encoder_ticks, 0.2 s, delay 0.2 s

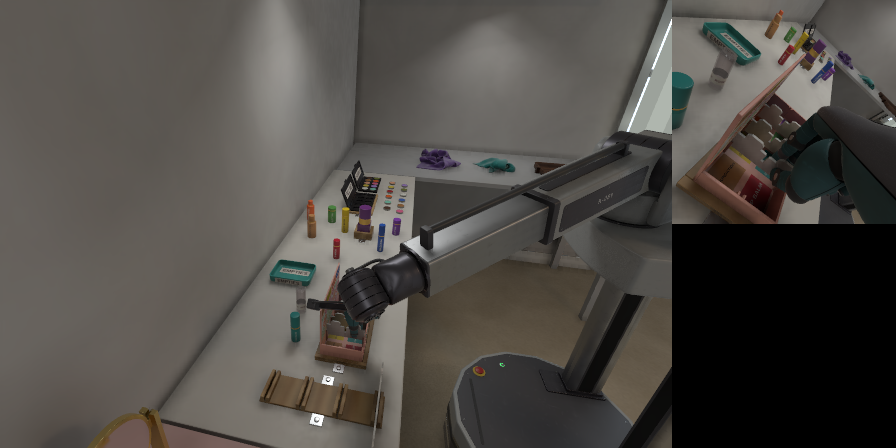R joints -36 79 256 -33 -102 126, 651 308 835, 2 -5 -100, 1 -100 5, 0, tips 15 40 122, 23 55 121, 6 54 123, -8 29 64, -17 31 56. Torso joints 671. Base. Camera 602 887 1391, 15 -88 -46, -98 -18 2
1635,2946,256,1675,886,3480,0,15,40,122,23,55,121,6,54,123,-8,29,64,-17,31,56,671,0,0,2048

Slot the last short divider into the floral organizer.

1639,2930,255,1688,915,3489,0,15,43,121,23,54,121,6,53,123,-8,28,63,-16,31,57,670,0,0,2048
